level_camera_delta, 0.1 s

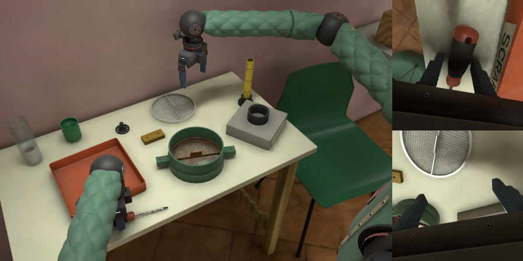R -15 777 1117, 0 100 0, 59 0 81, 110. L -230 922 610, 0 100 -1, -32 1 95, 46. Camera 940, 0 68 73, 100 1 0

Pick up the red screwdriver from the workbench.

R500500500 L500502500500500500500
